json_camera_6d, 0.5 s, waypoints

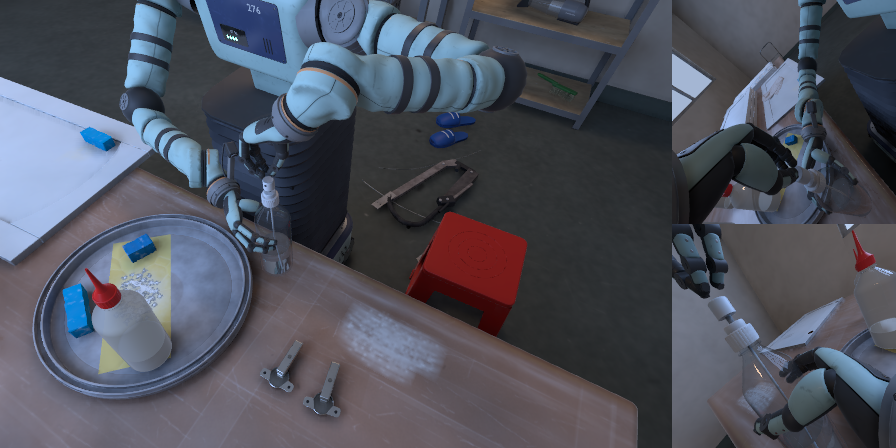R -111 9 723, 95 31 9, -18 75 -64, 56, tips 13 4 105, 18 72 105, 3 74 105. L -108 -85 617, -6 65 76, 97 22 -12, 0, tips 13 -34 103, 19 -45 104, 5 -47 104. Camera 679, 5 -65 -76
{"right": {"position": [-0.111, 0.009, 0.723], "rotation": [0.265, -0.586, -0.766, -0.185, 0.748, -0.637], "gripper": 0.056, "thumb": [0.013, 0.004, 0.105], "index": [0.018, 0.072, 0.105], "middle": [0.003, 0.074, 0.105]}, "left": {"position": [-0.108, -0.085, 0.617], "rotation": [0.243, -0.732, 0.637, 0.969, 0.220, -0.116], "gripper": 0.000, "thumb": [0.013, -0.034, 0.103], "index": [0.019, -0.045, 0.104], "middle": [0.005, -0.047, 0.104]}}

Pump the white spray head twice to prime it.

{"right": {"position": [-0.111, 0.009, 0.722], "rotation": [0.266, -0.586, -0.766, -0.185, 0.748, -0.637], "gripper": 0.041, "thumb": [0.015, 0.025, 0.104], "index": [0.017, 0.056, 0.104], "middle": [0.003, 0.067, 0.105]}, "left": {"position": [-0.108, -0.085, 0.617], "rotation": [0.243, -0.732, 0.637, 0.968, 0.221, -0.116], "gripper": 0.000, "thumb": [0.012, -0.030, 0.104], "index": [0.020, -0.048, 0.105], "middle": [0.005, -0.048, 0.105]}}
